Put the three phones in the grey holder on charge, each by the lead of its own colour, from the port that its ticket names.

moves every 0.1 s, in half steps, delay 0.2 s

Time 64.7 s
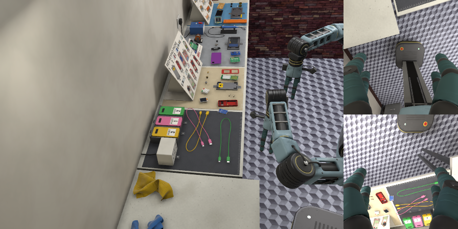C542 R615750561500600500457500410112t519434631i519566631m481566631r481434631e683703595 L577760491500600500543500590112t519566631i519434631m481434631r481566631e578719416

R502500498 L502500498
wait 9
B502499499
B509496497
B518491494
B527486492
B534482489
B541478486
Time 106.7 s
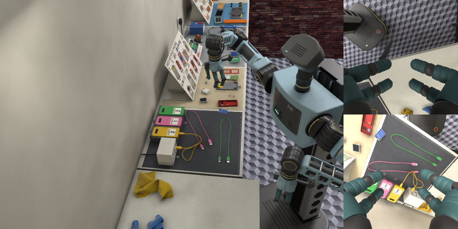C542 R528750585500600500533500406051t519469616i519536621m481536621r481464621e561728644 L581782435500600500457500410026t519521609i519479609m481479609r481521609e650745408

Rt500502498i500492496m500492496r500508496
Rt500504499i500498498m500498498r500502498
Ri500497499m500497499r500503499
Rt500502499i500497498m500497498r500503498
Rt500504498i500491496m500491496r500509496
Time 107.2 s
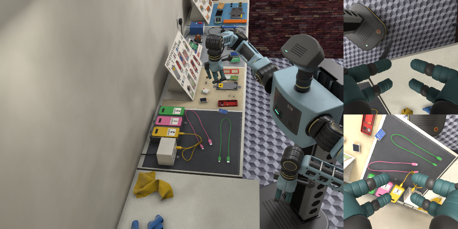C542 R528750585500600500533500406028t519478609i519523610m481523610r481477610e561728645 L581782435500600500457500410026t519521609i519479609m481479609r481521609e650745408

Rt500502499i500498499m500498499r500502499
Rt500499501i500501501m500501501r500499501
R500500502t500498501i500502502m500502502r500498502
R497504504496498499500
R492510507494496499500
R488518508490496498500e509516508
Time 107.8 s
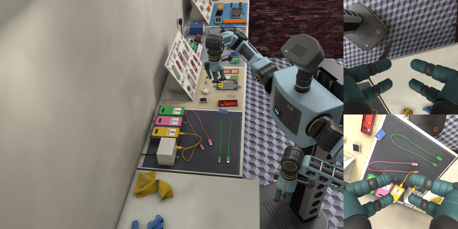C542 R528750585500600500533500406022t519481609i519519608m481519608r481481608e561729645 L581782435500600500457500410026t519521609i519479609m481479609r481521609e650745408

R486524509488494498500e512520511
R481530510484490497500e516524513
R478538508482486496500e512530513
R474546505478484496500e508542512
R472554498476480497500e502550509
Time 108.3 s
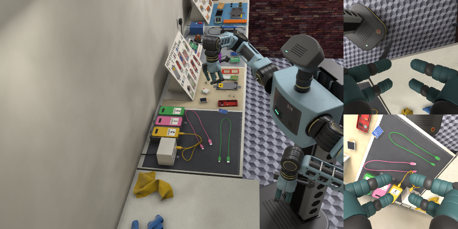C542 R525753586502600494536494407023t519480609i519519609m481519609r481481609e563732646 L581782435500600500457500410026t519521609i519479609m481479609r481521609e650745408

R469560490472474498500e500556510
R470566479471470500500e497560504
R468572467469464502500e486562497 Le500500500
R471576451469458504500
R473578435470452506500e467564483
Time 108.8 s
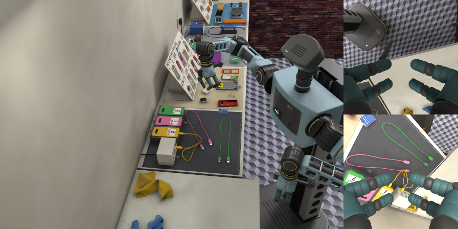C542 R520763585507597478549478415023t519480609i519519609m481519609r481481609e564741648 L581782435500600500457500410026t519521609i519479609m481479609r481521609e650745408

R478580420472446508500e458560475
R481580404473440511500e446552464
R487578395476436516500e441540457
R495574389480432518500e440528455
R503572388485430521500e437516450
